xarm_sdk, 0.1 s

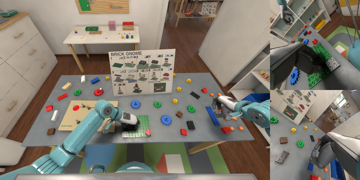R 388 -401 144, 1 0 -100, 99 -15 1, 2, tips 18 34 107, 18 60 108, 6 43 74. L 355 25 26, 1 -2 -100, -5 100 -2, 25, tips 15 -25 124, 24 -66 125, 7 -65 124. Base. Head 0 52. Camera 136 0 633, 62 0 -78, 0 -100 0
right.set_servo_cartesian([388.1, -401.1, 144.0, 179.6, 0.2, 81.6])
right.set_gripper_position(21)
right.move_thumb(18.0, 34.2, 106.5)
right.move_index(18.3, 60.1, 108.0)
right.move_middle(6.5, 43.1, 73.8)
left.set_servo_cartesian([355.0, 25.0, 25.8, -179.1, 0.7, -177.1])
left.set_gripper_position(222)
left.move_thumb(15.1, -25.4, 124.3)
left.move_index(23.6, -65.6, 124.6)
left.move_middle(6.8, -65.3, 123.9)
base.move(0.0, 0.0, 0.0)
head.move(0.0, 51.6)

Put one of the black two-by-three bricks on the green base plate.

right.set_servo_cartesian([389.2, -401.0, 143.9, 179.7, 0.2, 81.6])
right.set_gripper_position(19)
right.move_thumb(18.0, 34.3, 106.5)
right.move_index(18.2, 60.1, 107.9)
right.move_middle(6.4, 43.2, 73.6)
left.set_servo_cartesian([352.9, 29.3, 7.4, -179.9, 0.1, -177.0])
left.set_gripper_position(90)
left.move_thumb(19.2, -59.4, 111.4)
left.move_index(21.7, -50.5, 120.3)
left.move_middle(5.8, -50.0, 118.1)
base.move(0.0, -0.2, 0.0)
